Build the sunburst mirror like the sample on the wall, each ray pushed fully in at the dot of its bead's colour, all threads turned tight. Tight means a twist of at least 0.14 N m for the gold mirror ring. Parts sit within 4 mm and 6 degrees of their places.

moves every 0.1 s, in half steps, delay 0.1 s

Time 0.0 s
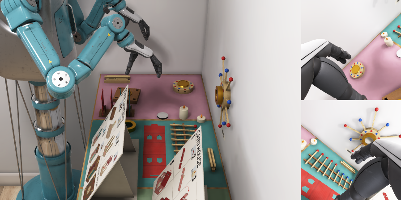C532 R490689603500600500600500495096t515488623i521606624m504606625e423674555 L478689687500600500400500505096t515512623i521394624m504394625e416696715

hold
Lm500502500
Li498500500m500519499
Li496500500m500544485
Li495500500m501555462
Lm502542456
Li498500500m502518468
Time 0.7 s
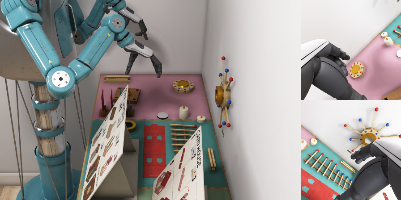C532 R490689603500600500600500495096t515488623i521606624m504606625e423674555 L478689687500600500400500505073t515512623i516395624m505452592e416696715

hold
Lm500501494
Li499501500m500500496
R502496499500496500500t500506501i500494501m500494500 L506500499t500494501i499506501
R505488497500488500500t500511501i500489501m500488500 L517500493500504500500t500489501i500511501m500500498e515494507
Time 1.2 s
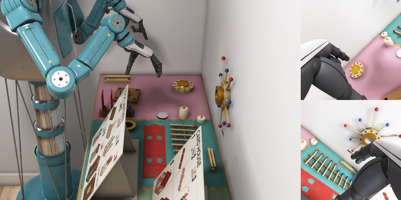C532 R490689603500600500600500496096t515489623i521604625m504605625e423674555 L479689687500600500400500505069t515511623i515397624m506456575e417696715

R509478495500480500500t500511501i500488501m500488500 L530500488500506500500t500488501i500514498e529488516
R512472493500472500500t500512500i500488500m500488500 L541500487500508500500t500489499i500513493e539484522
R515470490500466500500t500512500i500489500m500488500 L550500484500508500500t500489494i500512488e547478527
R516470487500464500500t500512500i500489500m500488500 L557500480500510500500t500488486i500505493e554472532
R515474481500462500500t500512500i500489500m500488500 L561500478500512500500t500495493i500504493e556466536
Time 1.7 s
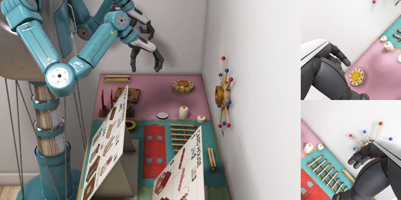C532 R493682601500600500598500522061t515508624i521584626m504585625e425668550 L490689683500600501401499512038t516491619i515418615m506456574e428691721

R513478477500462500500t500511500i500489500m500488500 L559500479499512498500t500498494i500502495e553464535
R512482475502462499500t500510500i500488500m500488500 L554498482497510499500t500497498i500503498e546464530
R511488474503462501500t500509500i500487500m500488500 L549498482497508499500t500490496i501507499m500500497e541466521
R510490472500462500500t500509500i500487500m500488500 L544500485500508500500t499498499i500501500m501500500e535468518
R510490472500460500500t500510500i500494500m500495500 L538500486500508500500t500496500i501505498m500500498e528474510
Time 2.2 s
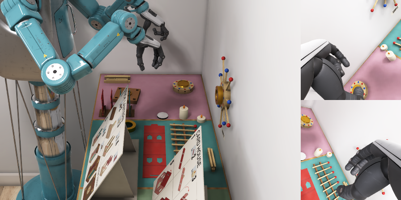C532 R496678595500600500584500555028t515523625i521566626m504567626e424663545 L504689678499600501402499521028t515483612i516424611m506456573e440681728

R511488474500462500500t500510500i500495500m500494500 L533500489499506498500t500504498i500496499m500500502
R509490475500464500500t500504499i500494499m500497499 L528500489499506498500
R507490476500466500500t502516494i499485495m500491497 L523500492
R506492478500470500500t500501500i500498500m500499500 L518498495500502500500i499498500e514486504
R507494483500474500500t501511497i500495498m500497499 L511500496500502500500e511488508
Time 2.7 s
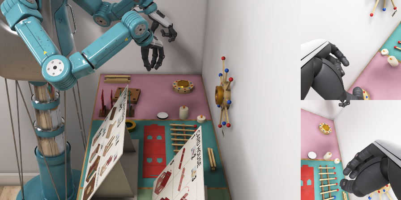C532 R498675588500600501562500579002t516538622i520553623m504558624e427658544 L511689675500600501403500525033t515487610i516420610m506456574e445677727

R506494485498480501500t499493502i501507502m500502501
R505496488498484501500t499496502 L500500500
R502498492500488500500m500502501
R502498495500492500500
hold
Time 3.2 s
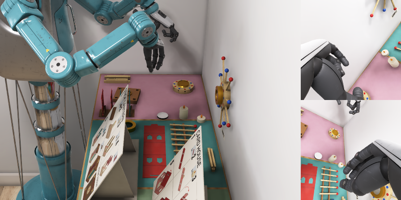C532 R499674585500600500550500587012t515533625i521560625m504560625e429656545 L512689675500600501403500526034t515487610i515420610m506456575e445676728

hold
hold
B500495504
B501483514
B501468526
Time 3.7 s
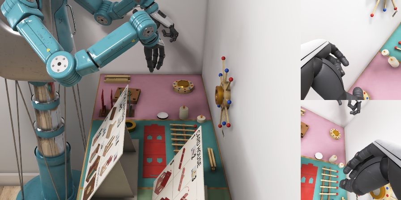C532 R501673585500600500548501588012t515533625i521560625m504560625e431656543 L511689676500600500403500524034t515487610i515420610m506456575e444676726

B502456537
B503448543
B504447544
B503451541
B502461533
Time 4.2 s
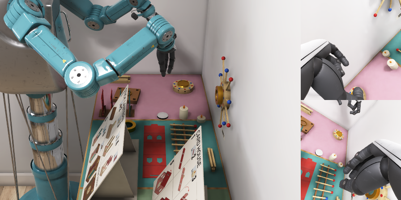C532 R512674576499600500534500594012t515533625i521560625m504560625e450656525 L509689668500600500400500509034t515487610i515420610m506456575e434676708

B501475521
B501490509
hold
hold
hold
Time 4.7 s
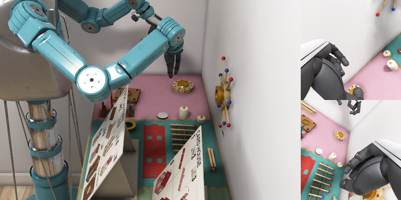C532 R515674576500600500530500595012t515533625i521560625m504560625e455656522 L508689667500600500400500505034t515487610i515420610m506456575e432676703

hold
hold
hold
hold
Re500490491
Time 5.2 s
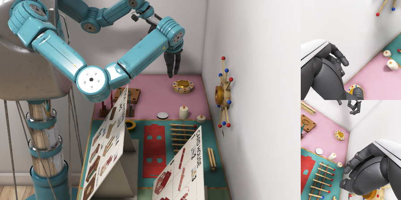C532 R515674576500600500530500595012t515533625i521560625m504560625e455656522 L508689667500600500400500505034t515487610i515420610m506456575e432676703

Re498470476
Re498452467
Re496450468
Re496452472
Re496454477
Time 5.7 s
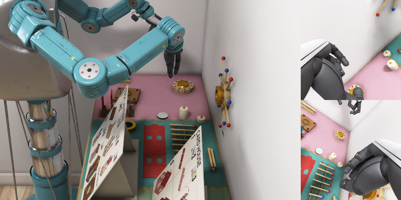C532 R515674576500600500530501595012t515533625i521560625m504560625e455646514 L508689666500600500400500505034t515487610i515420610m506456575e432676703

Re499454482
Re498454483
Re500456488
Re499458489
Re497458490
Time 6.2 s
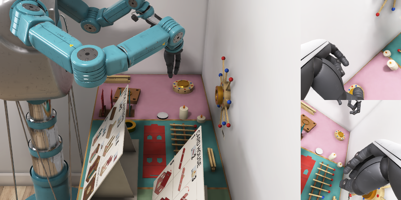C532 R515674576500600500530500595012t515533625i521560625m504560625e454634510 L508689666500600500400500505034t515487610i515420610m506456575e432676703

Re499458494
Re501458497
Re498460496
Re500462500
Re501462502
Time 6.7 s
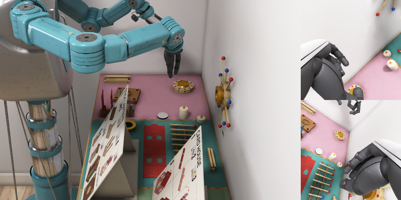C532 R515674575500600500530500595012t515533625i521560625m504560625e454623510 L508689666500600500400500505034t515487610i515420610m506456575e432676703

Re500460504 Le497498499
Re501462506
Re501468506
hold
hold
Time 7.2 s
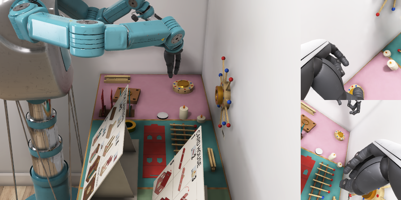C532 R515674576500600500530500595012t515533625i521560625m504560625e454614511 L508689666500600500400500505034t515487610i515420610m506456575e432677703

hold
hold
hold
Le504490516
Le509472541
Le512458555
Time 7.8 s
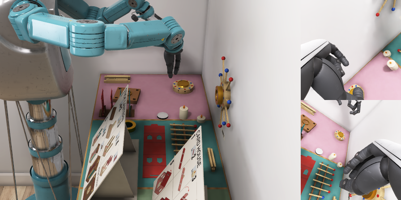C532 R515674575499600500530500595012t515533625i521560625m504560625e454615511 L508689666500600501400500505034t515487610i515420610m506456575e433674707

Le514452554
L500500500e513448550
Le513446545
Le510444540
Le508456527
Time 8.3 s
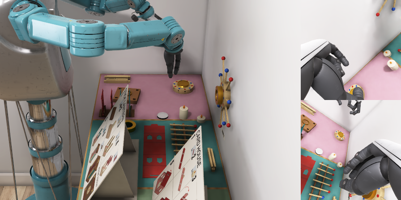C532 R515674576499600500530500595012t515533625i521560625m504560625e454615511 L508689666500600501400500504034t515487610i515420610m506456575e437660720

hold
hold
L500500500
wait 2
R500504500e498512496 L500504500
R500514500e500538496 L500514500e499526494
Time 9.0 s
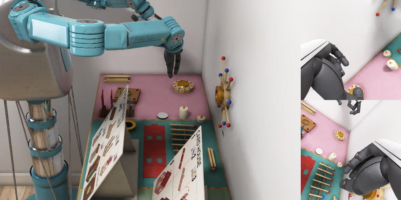C532 R515674576500600500530500595012t515533625i521560625m504560625e454615511 L508689666500600500400500505034t515487610i515420610m506456575e437658721

R500526500e502560495 L500526500e500546491
R502538499e502572495 L502538499e500558491
R502546499e502576495 L503546501e500562491
R500554500e503576496 L500556500e498566492
R500554500e503572496 L500554500e499562494
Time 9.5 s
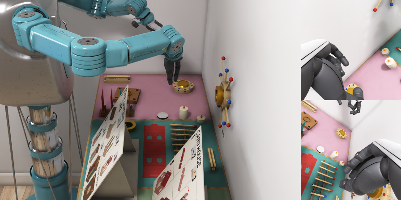C532 R516683575500600500530500595012t515533625i521560625m504560625e454634509 L508699666500600500400500505034t515487610i515420610m506456575e436673719

R500546500e504564498 L500546500e502556495
R501542502e504558498 L500540500e503552496
R500542500e504558498 L500542500e503552496
R500540500e504556498 L500540500e503552496
R500542500e504554498 L500542500e503552496
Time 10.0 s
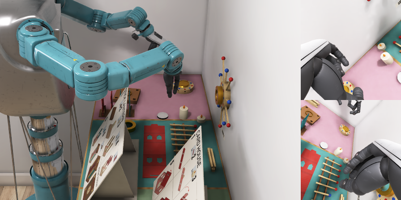C532 R516696576500600500530500595012t515533625i521560625m504560625e455650508 L508711666500600500400500505034t515487610i515420610m506456575e437687718

R500544500e504554498 L500544500e503552496
R500540500e504554498 L500540500e505550497
R500538500e504554498 L500538500e505550497
R500540500e504554500 L500540500e505550497
R500542500e504554500 L500542500e504552495
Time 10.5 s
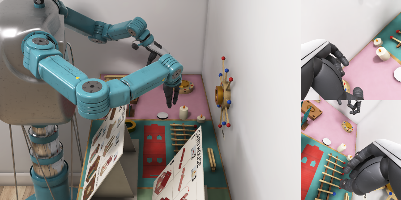C532 R516708575500600500530500595012t515533625i521560625m504560625e456665508 L508723666500600500400500505034t515487610i515420610m506456575e438701717

R500540500e504552498 L500540500e505552497
R500542500e504556498 L500542500e504554495
R498540501e504556500 L500540500e506554494
R500536500e504556500 L500536500e508554493
R499528498e506556499 L500528500e511552494
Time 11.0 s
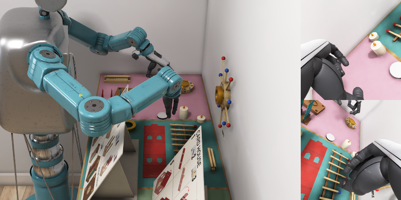C532 R515718576500600500530500595012t515533625i521560625m504560625e457679507 L508733666500600500400500505034t515487610i515420610m506456575e439716716

R497520499e504546500 L498520501e507540492
R500508500e501528502 Le502522492
L499500498
hold
hold
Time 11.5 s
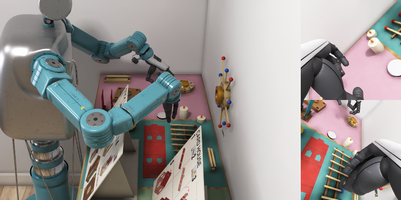C532 R515721575500600500530500595012t515533625i521560625m504560625e457686507 L508736666500600500400500505034t515487610i515420610m506456575e440721715

R500502500
hold
Re501484497
Re499472494
Re499466494
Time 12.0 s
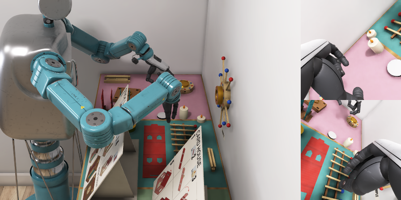C532 R515721575499600500530500595012t515533625i521560625m504560625e457683506 L508736666500600500400500505034t515487610i515420610m506456575e440721715

Re499466494
Re500466496
Re497466495
Re498466496
Re499468498
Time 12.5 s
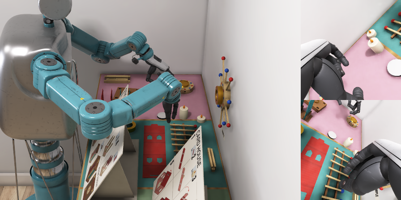C532 R515721575500600500530500595012t515533625i521560625m504560625e457674505 L508736666500600501400500505034t515487610i515420610m506456575e440721715

Re500470500
Re501470502
Re502468504
Re503464505
Re503464505
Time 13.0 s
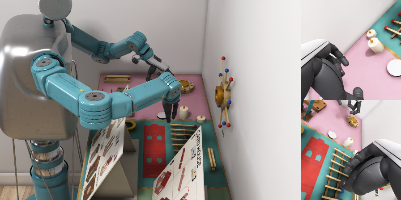C532 R515721575500600500530500595012t515533625i521560625m504560625e457665506 L508736666500600500400500505034t515487610i515420610m506456575e440721715

hold
hold
hold
Le501488511
Le507468530
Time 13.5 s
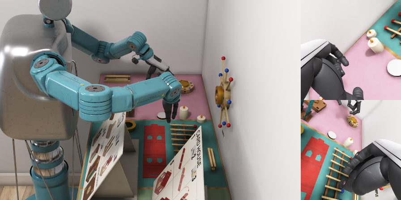C532 R515721575499600500530500595012t515533625i521560625m504560625e457662506 L508736666500600500400500505034t515487610i515420610m506456575e440721716

Le511454542
Le514448542
Le515444540
Le515442535
Le508458523
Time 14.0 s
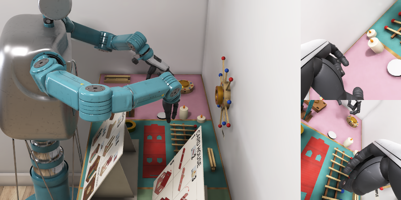C532 R515721576499600500530500595012t515533625i521560625m504560625e457663506 L508736666500600501400500504034t515487610i515420610m506456575e444707726

hold
L500500500
hold
hold
L501512490
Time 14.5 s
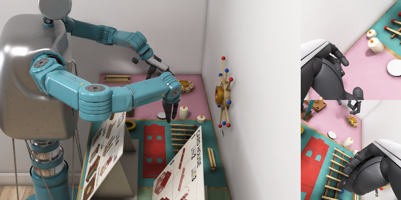C532 R515721576499600500530500595012t515533625i521560625m504560625e457662506 L508736666500600500400500505034t515487610i515420610m506456575e444704727

L504526477
L506540465
L508550457
L508554452
L508556452
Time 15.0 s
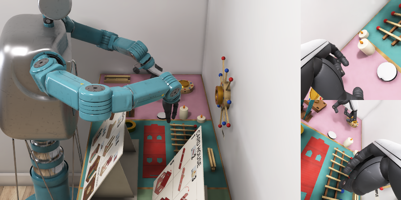C532 R515721576500600500530500595012t515533625i521560625m504560625e457662506 L510747657499600501400499505034t515487610i515420610m506456575e446710719

L508550457
L507546462
L505540472e504512477
L504538482
L506528490
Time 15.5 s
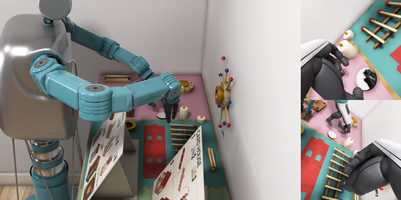C532 R515721575500600500530500595012t515533625i521560625m504560625e457662506 L512759648500600501400499505034t515487610i515420610m506456575e447715711

L503522494
L503512496
hold
hold
hold
L501504502
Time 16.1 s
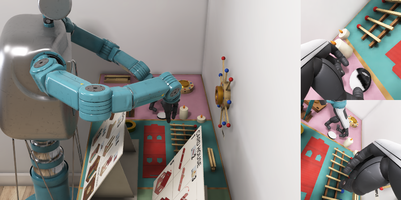C532 R515721576500600500530500595012t515533625i521560625m504560625e457662506 L512762647500600500400500505034t515487610i515420610m506456575e447716710

L499514503
L498522501
L498524501
L498524501
L498524501
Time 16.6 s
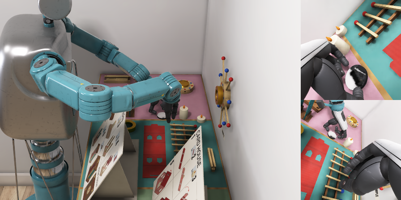C532 R515721575500600500530500595012t515533625i521560625m504560625e457662506 L512767648500600500400500505034t515487610i515420610m506456575e445718709

L498520501
hold
L498508501
Li500500501
L500506500
L500504500
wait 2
Lt501497498i501502498
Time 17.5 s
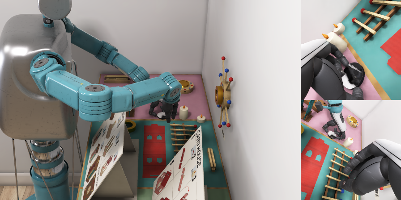C532 R515721576500600500530500595012t515533625i521560625m504560625e457662506 L512769648500600500400500505033t515487609i515420610m506456575e445719709

L498504501t501495497i501505497
hold
Lt500499500i500499500
L500500500t499499500i500501500m500500499
L500502500t499498500i500503500m500500497
hold
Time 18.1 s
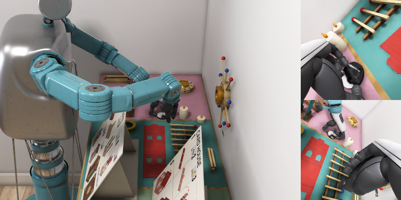C532 R515721575500600500530500595012t515533625i521560625m504560625e457662506 L512769648500600500400500505029t515484607i516422608m506456573e445719709

L500504500t501496499i501505499m500500497
Lm500500497
Lt501495499i501505499m500500497
Lm500500497
hold
Lm500500497
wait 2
L500492500m500499498
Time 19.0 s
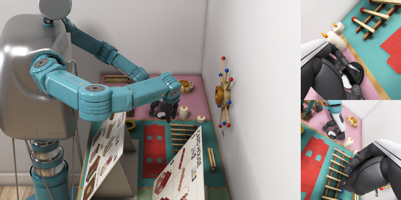C532 R515721576500600500530500595012t515533625i521560625m504560625e457662506 L512770648500600500400500505028t516483607i516423608m506456566e445719709

L500482500
L500468500
L500456504499498498500
L509442520499494498500
L518440541498490501500
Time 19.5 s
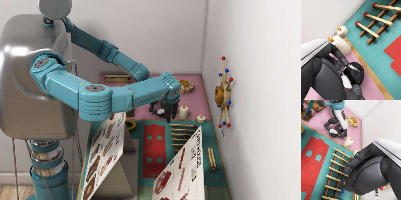C532 R515721575500600500530500595012t515533625i521560625m504560625e457662506 L512762649500600500400500503029t516483607i516423608m506455564e446716711

L531460570501488502500
L539486593501488502500e493476542
L545498603500486500500e488478545
L545500603499486498500e487480539
L545500603500488500500
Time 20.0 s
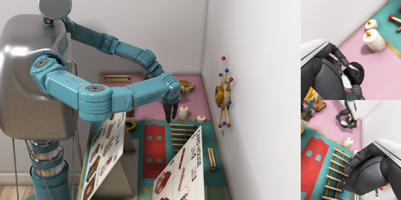C532 R515721576500600500530500595012t515533625i521560625m504560625e457662506 L521755670500600500400500492029t516483607i516423608m506455564e445710721

L542500602500488500500
L541500601500486500500
L540500594500486500500
L535500586502488499500
L532500576502490499500
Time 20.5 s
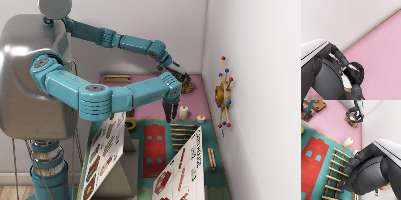C532 R515721576500600500530500595012t515533625i521560625m504560625e457662506 L533755696499600499402499480029t516483607i516423608m506455564e444706726

L527500563499492498500
L522500549499494498500
L515504535
L509510520502498499500
L502510508
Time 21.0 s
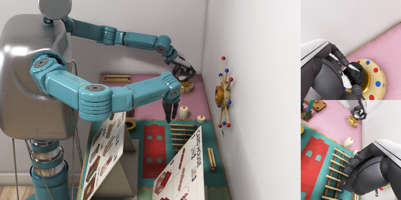C532 R515721576500600500530500595012t515533625i521560625m504560625e457662506 L539756710500600499403500475029t516483607i516423608m506455564e445704725

L499504503
hold
hold
L500502500
L500508500
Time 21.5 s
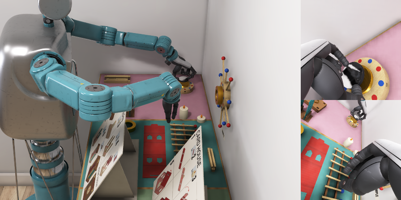C532 R515721576500600500530500595012t515533625i521560625m504560625e457662506 L539757711500600500403500475029t516483607i516423608m506455564e445705725

L500516500
L500518500
L500518500
L500518500
L501518502
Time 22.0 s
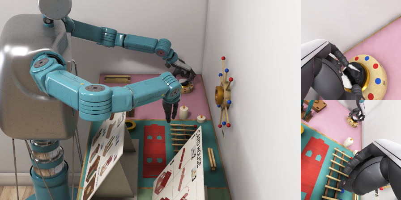C532 R515721576500600500530500595012t515533625i521560625m504560625e457662506 L539761711500600500403500475029t516483607i516423608m506455564e445706724

L500512500
hold
L500508500
L500506500
L500504500
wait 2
L500500500t500498500i500502500
L498498501t500500499i500501500
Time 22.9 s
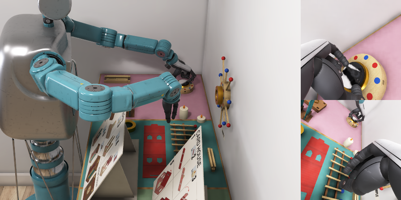C532 R515721575500600500530500595012t515533625i521560625m504560625e457662506 L539761711500600500403500475029t516483607i516423608m506455564e445707724

Lt500501500i500499500
L499494498t500502500i500499500
L498480496500502500500t499503502i499498502
L495466491500504500500t500503502i500498503
L484466466500508500500t499503502i500498502m500501502
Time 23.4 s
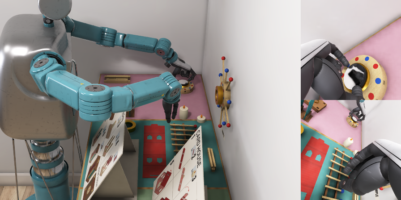C532 R515721576500600500530500595012t515533625i521560625m504560625e457662506 L538757710500600500403500476033t516486608i516420610m506455564e445705726

L471474438500512500500m500501505
L461484416501516502500t499500501i499500500m500501507
L456492408499516503500m500500506
L455494406498516501500t500499500m500500505
L455494406500516500500e501510490
